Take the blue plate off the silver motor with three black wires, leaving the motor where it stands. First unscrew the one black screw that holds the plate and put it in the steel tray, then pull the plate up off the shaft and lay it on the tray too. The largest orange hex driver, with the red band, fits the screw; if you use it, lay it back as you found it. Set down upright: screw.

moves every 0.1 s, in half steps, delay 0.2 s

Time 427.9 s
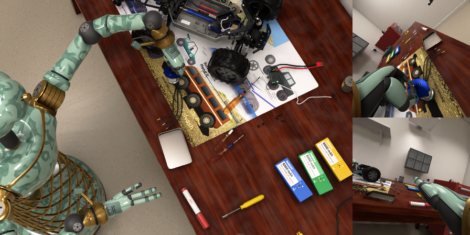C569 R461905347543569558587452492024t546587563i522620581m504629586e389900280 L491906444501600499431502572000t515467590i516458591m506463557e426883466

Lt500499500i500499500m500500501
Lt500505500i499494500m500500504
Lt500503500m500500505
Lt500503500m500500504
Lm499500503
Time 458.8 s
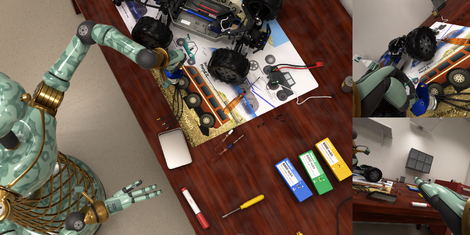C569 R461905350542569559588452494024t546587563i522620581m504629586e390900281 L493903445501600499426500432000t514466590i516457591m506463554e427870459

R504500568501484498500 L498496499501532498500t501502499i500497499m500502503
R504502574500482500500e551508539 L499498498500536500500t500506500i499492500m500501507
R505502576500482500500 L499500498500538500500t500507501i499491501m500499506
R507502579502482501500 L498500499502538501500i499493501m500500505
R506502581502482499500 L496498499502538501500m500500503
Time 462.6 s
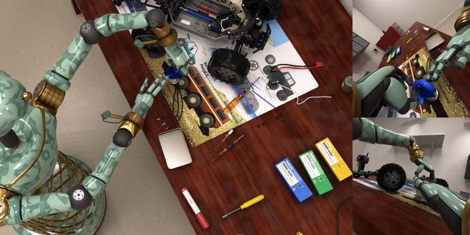C569 R467917432502566575573447544025t546587563i522620581m504629585e420901342 L493904444501600499430501572005t515473591i515448592m506463562e427879464

hold
hold
Rm500498502
Rm499497503
L494502498
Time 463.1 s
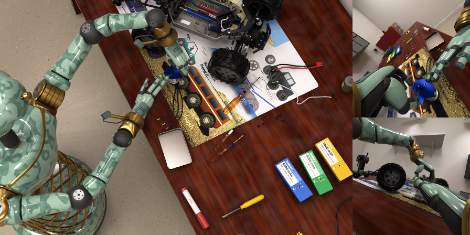C569 R467917432502566575573447544025t546587563i522620581m504630585e420901342 L493904444501600499430501572005t515473591i515448592m506463562e428879464

Rm499500500 L494504500
Rm499500499 L495504503
R492502498 L496506501
L494506498
Rm499499501 L494504498
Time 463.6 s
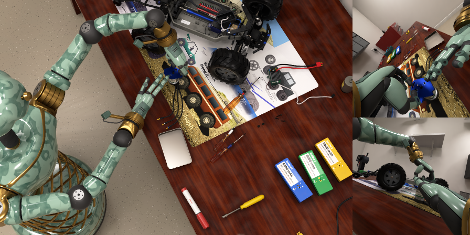C569 R467917432502566575572447544025t546587563i522620581m504629585e420901342 L493905445501600499430501572005t515473591i515448592m506463562e427879464

Rm499500500 L496504499
R492500498
hold
hold
hold
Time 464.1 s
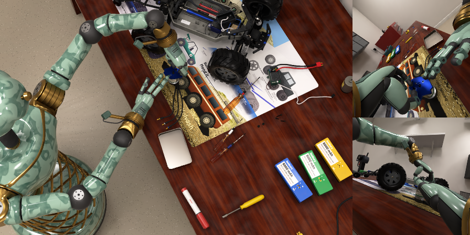C569 R467918432502566575572447544025t546587563i522620581m504630584e420901342 L493906445501600499430501572005t515473591i515448592m506463562e427880464

hold
R492500498m499500501 L495500496
R492502498
Rm499498502
Rm499498503
Rm499497504
Rm498497504
Rm498498503
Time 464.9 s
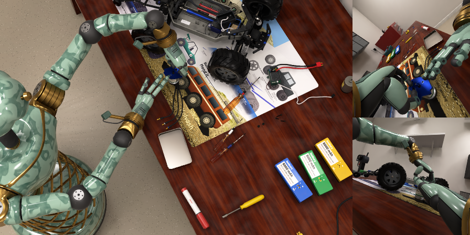C569 R467918432502566575572447544026t546587563i522620581m504631584e420901342 L493906444501600499430501572005t515473591i515448592m506463562e427880465

R492500498m498497503
hold
Rm498497504
Rm498497504
Rm498498502 L496500499
Rm498497502 Lt500494500i500504500
Li500505500
Rm498498502 Lt500494500i500505500
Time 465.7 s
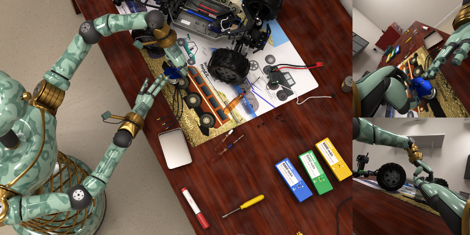C569 R467918432502565576572447544025t546587563i522620581m504629585e420901342 L493906444501600499430501572005t515473591i515448592m506463562e427880465

Rm497498501 L496500499t500499500i501505500
Rm497498501 Lt500502500i501505500
Rm497498500 Lt500501499i500501499
Lt500498498i500502498
Rm497498499 Lt501495497i501503497m500500497
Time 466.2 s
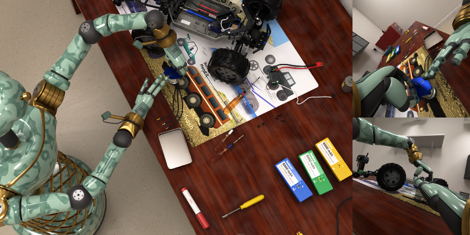C569 R467918432503565576572446544025t546587563i522620581m504629586e420901342 L493906444501600499430501572000t514470591i516454592m506463562e427880465

Rm497497500
Rm497501498 Lt500498499i500502499
Rm498498503 Lt500500501i499501501m500500497
hold
Li500501500
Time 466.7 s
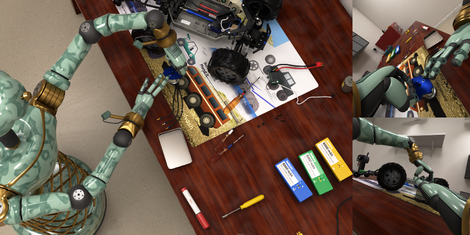C569 R467918432502566575572447544025t546587563i522620581m503630582e420901342 L493906445501600499430501572000t515467589i516455590m506463559e427880465

Rm498497504 Lt500499500i500502499
Rm499497504
Rm499497505
Lt501500500i500501500
Rm498496505 Lt500501500i500499500
Lt500503500i499497500
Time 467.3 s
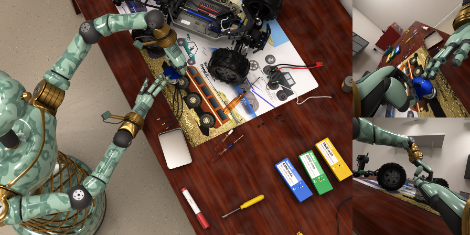C569 R467918432502566575572447544025t546587563i522620581m504630584e420901342 L493906445501600499430501572000t514468590i516455591m506463557e427880465

Lt500504500i499496500
Lt500505500i499495500
Lt500503500i499496500m500500501
Li500497500m500500503
Rm498495505 Lt501500500i500498500m500500504
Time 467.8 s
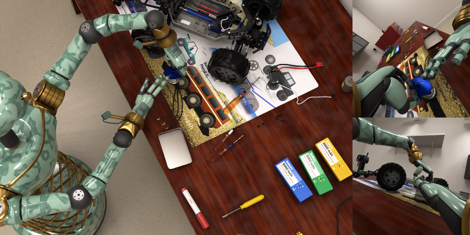C569 R467918432502566576572447544025t546587563i522620581m504629585e420901342 L493906444501600499430501572003t514472590i515451591m506463557e427880465

L495500496
Lm500500502
Rm498495506
L496502499m499500501
hold
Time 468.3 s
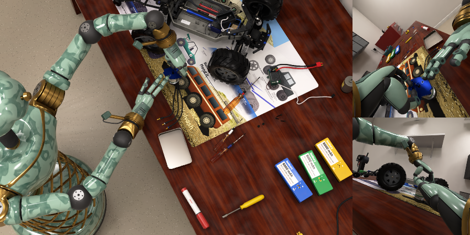C569 R467918432502565576572447544025t546587563i522620581m504629585e420901342 L493906444501600499430501572005t515473590i515448592m506464561e427880465

hold
Rm498495505 Lm500500501
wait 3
R492504498e497514503 L494500498
Re499510504
Rm498495506
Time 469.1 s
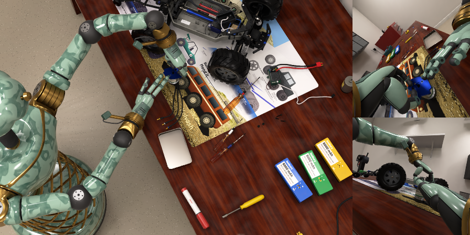C569 R467918432502565576572446544025t546587563i522620581m504629585e420901342 L492907444501600499430501572005t515473590i515448592m505464563e426881465

Rm498494506
hold
hold
Rm497494506
L496502499
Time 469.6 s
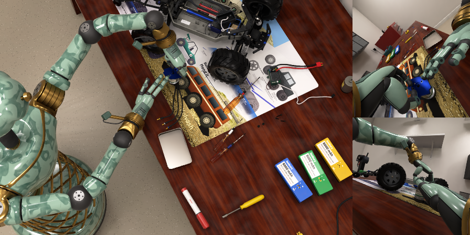C569 R467918432503565576572446544025t546587563i522620581m504629585e420902342 L492907444501600499430501572005t515473590i515448591m505464563e426881465

L496504499
L496506499
Lt500496501i500504501
hold
Rm497494507 Li500504501
Lt500497500i501505500
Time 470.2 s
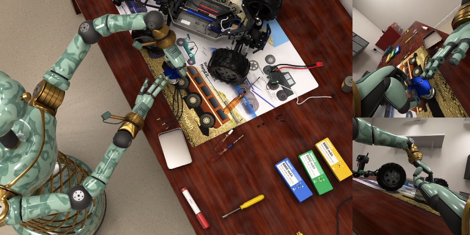C569 R467918432503565576572446544025t546587563i522620581m504629585e420902342 L492907444501600499430502572003t515471590i515449591m505464563e426881465

Lt500497500i501505500
Rm497494506 L498504499i500505500
Rm497493507 Lt500501500i499500500
Lt500499499i500501499m500500499
Lt501496497i501503498m500500497
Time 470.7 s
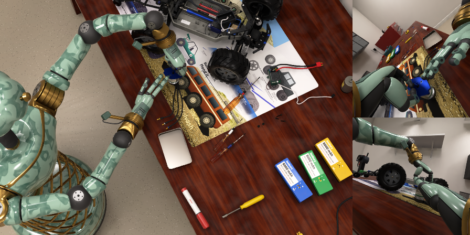C569 R467918432503565576572446544025t546587563i522620581m504629585e420902342 L492907444501600499430502572000t514469591i516454592m505464563e426881465

hold
Lm500500497
L496502499i500503499m500500497
hold
L496504499
Lt500497499m500500497
hold
Rm497493507
Lm500500498
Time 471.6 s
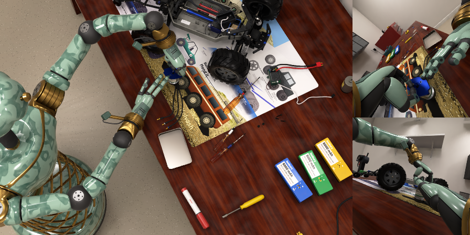C569 R467918432503565576572446544025t546587563i522620581m504629585e420902342 L492907444501600499430502572000t515468589i516455590m505464557e426881465

hold
hold
Lm500499499
L498502501
hold
L498500499
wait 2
Rm497492507 L498498499
hold
L498498499
Rm497492508
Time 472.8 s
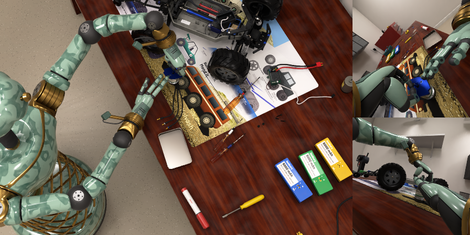C569 R467918432503565576572446544025t546587563i522620581m504629585e420902342 L492907444501600499430501572000t515468590i516455591m505463553e426881465

Rm497493507
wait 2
Rm497493508
hold
Rm497492508 Lt499497499i501504498
hold
Rm497493507
Rm497493507 Lt500498499i500502499
Lt501500500i499500500
Lt501502500i500498500
Lt500503500i500497500
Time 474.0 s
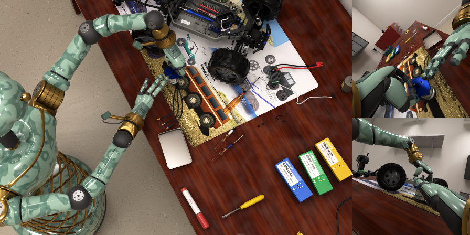C569 R467918432503565576572446544025t546587563i522620581m504629586e420902342 L492907444501600499430501572000t515468590i516455591m505463553e427881465

hold
L496498499
Li500498500m500500501
Lm500501504
Li499498501m500500505
L498500499501500502500m500500505
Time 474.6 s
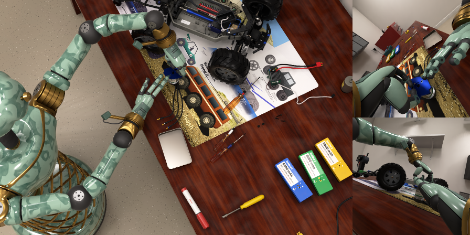C569 R467918432503565576572446544025t546587563i522620581m504629586e420902342 L492907444501600499430501572002t515471590i516452591m505463554e427881465

Lt499500501m500500505
hold
hold
Li500499500m500500502
hold
hold
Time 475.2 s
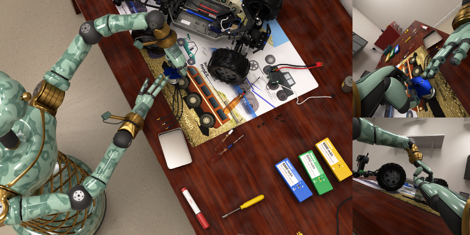C569 R467918432503565576572446544025t546587563i522620581m504629586e420902342 L493907445500600500430500572003t514471591i515450592m505463562e427880464

Rm496493507 L496502499
L496504499
hold
Lt501500500
Li500501500
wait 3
Lt500496500i500504501
hold
Lt500496500i501505500
L496504499t500501500i501505500
Li501505500
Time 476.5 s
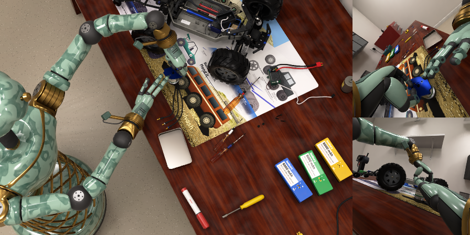C569 R467918432503565576572446544025t546587563i522620581m504629586e420902342 L493907444500600499430500572000t515469591i515452592m505463562e427880464

Lt500499499i500501499
Lt501495497i500502498m500500498
Lt501495498m500500497
hold
L496502499m500500497
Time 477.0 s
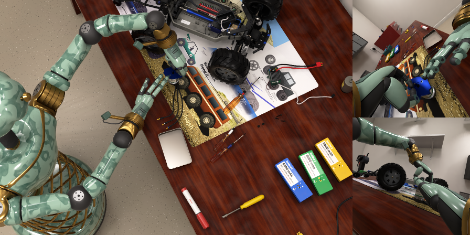C569 R467918432503565576572446544025t546587563i522620581m504629586e420902342 L492907444500600499430500572000t515469590i516454591m505463561e427880464

Lm500500497
hold
hold
Lm500500497
hold
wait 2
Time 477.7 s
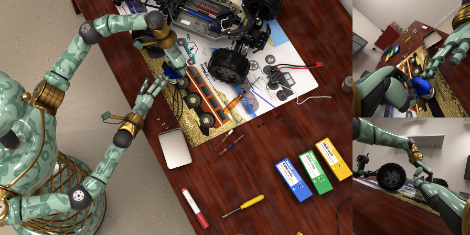C569 R467918432503565576572446544025t546587563i522620581m504629586e420902342 L492907444500600499430500572000t515468590i516454591m505463556e427881465

L496500499
Rm497493506
L496498499
hold
Rm496492507 L498498499
Lt500498499m500499500
L497498497t500499500i500501500m500500501
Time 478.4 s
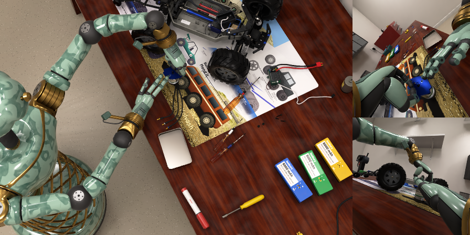C569 R467918432503565576572446544024t546587563i522620581m504628586e420902342 L492907444500600500430500572000t515468590i516454591m506463554e427880464

Rm496493507 Lm500500502
L496498499i500501500
L496498499
hold
Rm496493508 Li500502499m500500501
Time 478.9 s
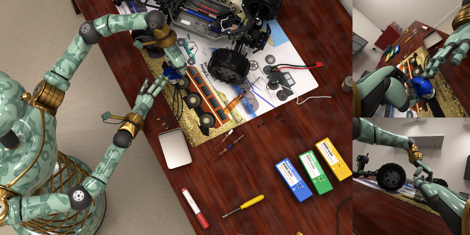C569 R467918432503565576572446544024t546587563i522620581m504628586e420902342 L492906444500600500430500572000t515468590i516454591m506463556e427880464

hold
Rm496493507
Rm496494506
hold
hold
R492502500m495495505 Li500501500
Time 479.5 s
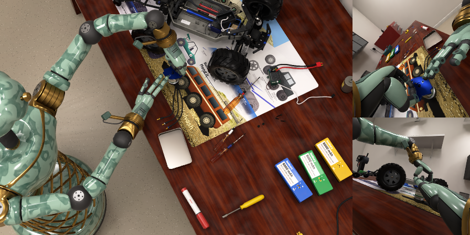C569 R467918432503565576572446544024t546587563i522620581m504628587e420902342 L492906444500600500430500572000t514468590i516454591m506463557e427880464

R490500499 Lt500499500i500501500
R490496499 Lt500502500i500498500
R492494498 Lt500503500i500497500
R493492494m498495505 L493500494t500505500i499496500
R493492488m499496504 L488500490
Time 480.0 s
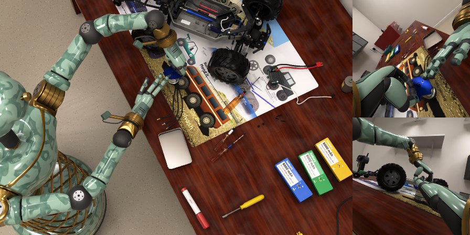C569 R467917432503565576572446544024t546587563i522620581m502628587e420902342 L492906444500600500430500572000t514468590i515454592m506463557e427880464

R494492484 L486498490t500502500i499497500m500500502
R494494484 L488498490m500500504
R494496486m502503497 L490500493m500500504
R493498488m503505495 L491500495m500500502
Lm500500502
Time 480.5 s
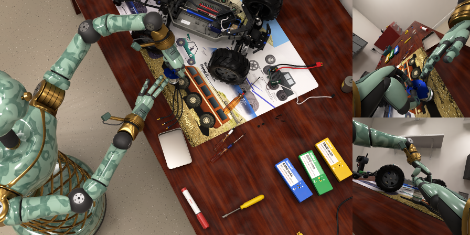C569 R468915429502566575573447544022t546587563i522620581m501624591e421901339 L491906443500600500430500572004t514473590i515449592m506463559e426881465

hold
hold
hold
Lt501496500i501505500
hold
Li501505500
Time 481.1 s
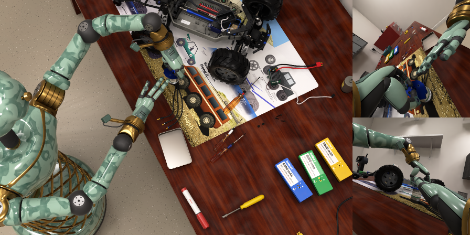C569 R468915428502566575573447544024t546587563i522620581m503629586e421900338 L490906442500600500430500572004t514473590i515448592m506463562e425881466

Lt500497500i501505499
Li501505499
Lt499497500
Lt500500499i500501499
Lt501498498i500503498m500500499
Lt501496497i500504497m500500497
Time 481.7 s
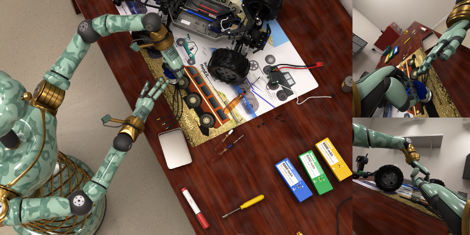C569 R468915428502566575573447544024t546587563i522620581m503629586e421900338 L490906442500600500430500572000t514468591i516456592m506463562e425881466

hold
Li501505498m500500497
Lt500496498m500500497
hold
Lm500500497
hold
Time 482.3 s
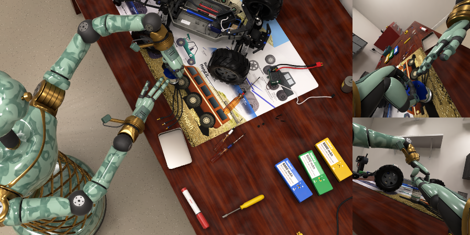C569 R468915428502566575573447544024t546587563i522620581m503629586e421900338 L490906442500600500430500572000t515468590i516456592m506463558e425881466

Lt500497499i500503498m500500498
Lt501499500i500502499m500499498
Lm500499500
Lm500500501
L496498499t500498499
L496496499
Lm500500501
hold
Lt500497499i500503498
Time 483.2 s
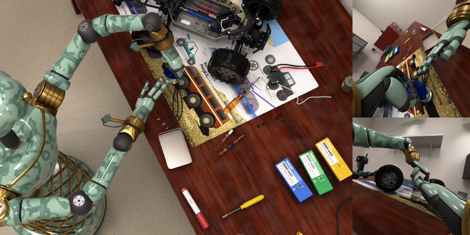C569 R468915428502566575573447544024t546587563i522620581m503629586e421900338 L490906442500600500430500572000t515468590i516456592m506463556e425881466

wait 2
L495496496m500500499
hold
L495496495t501496498i501504498
L494498492
L492498492m500500499
L493498494t500496498
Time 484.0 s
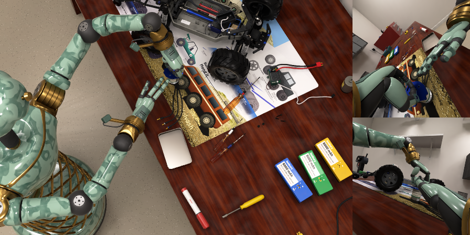C569 R468915428502566575573447544024t546587563i522620581m503629586e421900338 L490905442500600500430500572000t515468590i516456592m506463555e425881466

L495500496
hold
Lt500495498
Lm500500499
hold
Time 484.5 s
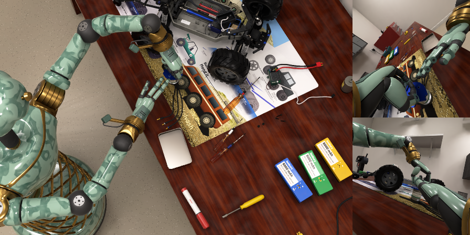C569 R468915428502566575573447544024t546587563i522620581m503629586e421900338 L490905441500600500430500572000t515468590i516457592m506463555e425881466

Li501504497m500499499
hold
hold
L496500499
L498500501
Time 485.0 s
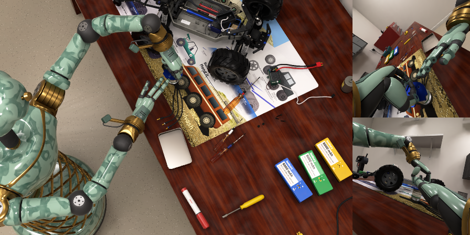C569 R468915428502566575573447544024t546587563i522620581m503629586e421900338 L490905441500600499430500572000t515468590i517456592m506462553e425881466

L497502503
L497502503t501497499i500503499
L498500501t500499500i500501500
L498502499t500501500i500499500
L498504499t500503500i500497500
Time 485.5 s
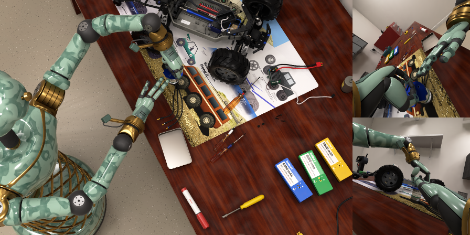C569 R468915428502566575573447544024t546587563i522620581m503629586e421900338 L490906442500600499430500572000t515468590i517456591m506462553e425881466

L498504501t500504500i500495500
Lt500504500
L496500499t500501500i499496500m500501503
Lm500501505
Lm500501506
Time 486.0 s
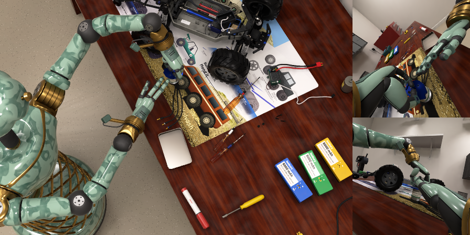C569 R468915428502566575573447544024t546587563i522620581m503629586e421900338 L490907442500600500430500572002t514472591i517452592m506462553e425881466

Li499499500m500500505
Lm499500504
Lt500495500i500505500m499500503
Li500505500
Lt500495500i500505500m500500501
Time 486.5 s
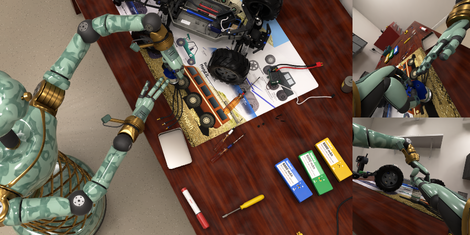C569 R468915428502566575573447544024t546587563i522620581m503629586e421900338 L490906442500600500430500572003t515472591i516450592m506463560e425881466

Lt500501500i500505500
Lt500498498i500502498
Lt501494495i501506495m500500498
Lt502489493i502509493m500500497
hold
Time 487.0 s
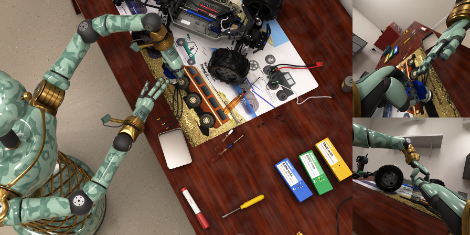C569 R468915428502566575573447544024t546587563i522620581m503629586e421900338 L490906442500600500430500572000t514468591i516455592m505463562e425881466

Lt502490495m500500497
hold
Li501509495m500500497
hold
hold
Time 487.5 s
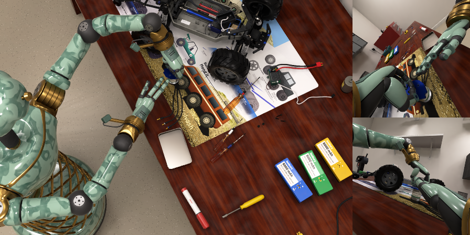C569 R468915428502566575573447544024t546587563i522620581m503629586e421900338 L490907442500600500430500572000t515467590i517456591m505463558e425881466

Lm500500498
hold
hold
Lm500499498
L497496497
hold
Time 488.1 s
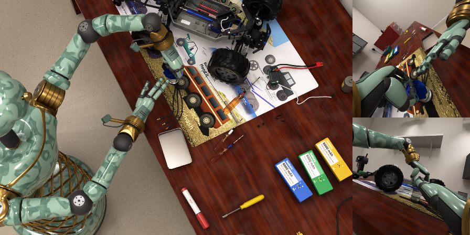C569 R468915428502566575573447544024t546587563i522620581m503629586e421900338 L490906442500600499430500572000t515467590i517456591m505463555e425881466

L494494498t502489494i501510494
hold
hold
hold
hold
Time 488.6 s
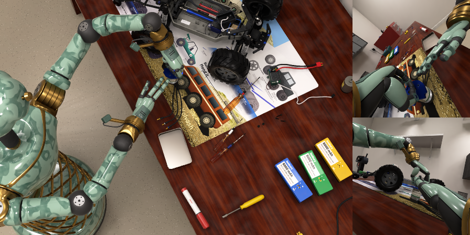C569 R468915428502566575573447544024t546587563i522620581m503629586e421900338 L490906442500600500430500572000t515467590i516456592m505462553e425881466

L495496496
L495496495
L494496492
L492496492
L493498490
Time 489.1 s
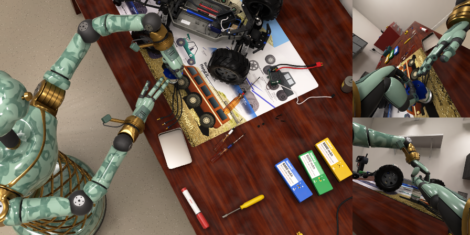C569 R468915428502566575573447544024t546587563i522620581m503629586e421900338 L490906442500600500430500572000t515467590i516456592m505462553e425881466

L491496487
L491496489
L492496492
L495498495
hold
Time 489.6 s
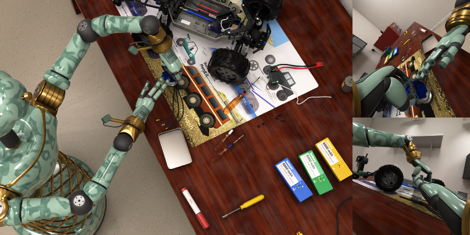C569 R468915428502566575573447544024t546587563i522620581m503629586e421900338 L489905439500600500430500572000t515466590i516456592m505462553e425881466

hold
hold
L495496496
L493498494
hold
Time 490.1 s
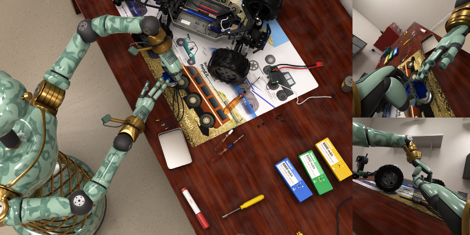C569 R468915428502566575573447544024t546587563i522620581m503629586e421900338 L489905439500600500430500572000t515466590i516456592m505462553e425881466

hold
L496500499
L496502499
L498502501
hold
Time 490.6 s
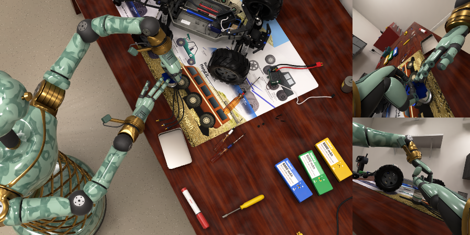C569 R468915428502566575573447544024t546587563i522620581m503629586e421900338 L489906439500600500430500572000t515466590i516456592m505462553e424881466

L496500501
L498502501t502492496i502508495
Lt501497499i501503499
R492500498 Lt500501500i500499500
L496500499t500502500i500498500
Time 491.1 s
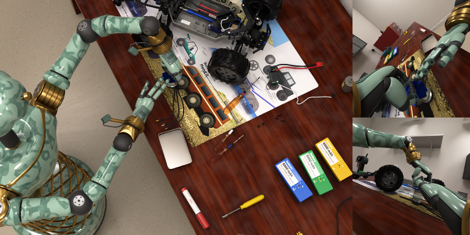C569 R468915428502566575573447544024t546587563i522620581m503629586e421900338 L489906439500600499430500572000t515467590i516456592m505462553e425882466

L496500499t500503500i500496500
Lt500504500i500495500
Lt500506500i499494500m500501504
Lm500501506
Lt500502500m500501506
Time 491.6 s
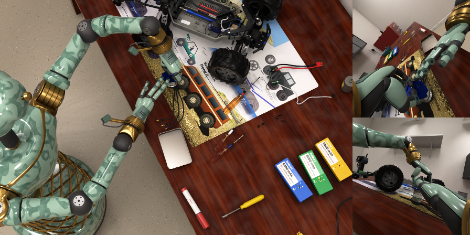C569 R468915428502566575573447544024t546587563i522620581m503629586e421900338 L489906439500600500430500572002t515471591i516451592m505462553e425882466

Lm500500505
Lt500499500m500500504
Lm500500502
Lm500500502
hold
hold
